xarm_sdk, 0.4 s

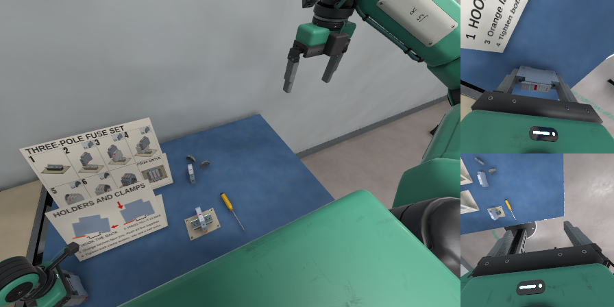R 437 -378 489, 0 0 -100, 0 -100 0, 110. L 351 393 31, -1 1 -100, -90 -43 1, 78. Base. Camera 124 -31 723, 58 -26 -77, -40 -92 0
right.set_servo_cartesian([436.5, -378.1, 489.3, -180.0, 0.1, 0.0])
right.set_gripper_position(850)
left.set_servo_cartesian([350.8, 393.0, 30.9, 179.4, 0.6, -64.5])
left.set_gripper_position(602)
base.move(0.0, 0.0, 0.0)

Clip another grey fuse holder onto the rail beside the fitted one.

right.set_servo_cartesian([436.4, -378.1, 489.3, -180.0, 0.1, 0.0])
left.set_servo_cartesian([355.3, 360.3, 74.4, 178.7, 0.3, -66.7])
left.set_gripper_position(524)
base.move(0.1, -0.1, 0.0)
